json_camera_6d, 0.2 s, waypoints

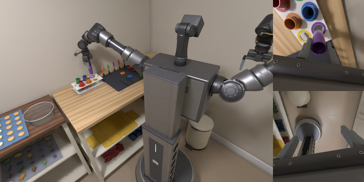R 716 -127 911, 7 81 59, 77 33 -54, 110. L -427 -222 1343, 7 80 59, -3 -59 81, 35. Base. Camera 754, -7 -81 -59
{"right": {"position": [0.716, -0.127, 0.911], "rotation": [0.629, -0.492, 0.602, 0.774, 0.331, -0.539], "gripper": 0.110}, "left": {"position": [-0.427, -0.222, 1.343], "rotation": [-0.997, 0.074, 0.020, -0.028, -0.590, 0.807], "gripper": 0.035}, "base": [0.000, 0.000, 0.000]}

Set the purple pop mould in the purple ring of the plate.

{"right": {"position": [0.717, -0.127, 0.911], "rotation": [0.629, -0.492, 0.602, 0.774, 0.331, -0.540], "gripper": 0.110}, "left": {"position": [-0.429, -0.204, 1.354], "rotation": [-0.997, 0.070, 0.017, -0.028, -0.589, 0.807], "gripper": 0.029}, "base": [0.000, 0.000, 0.000]}
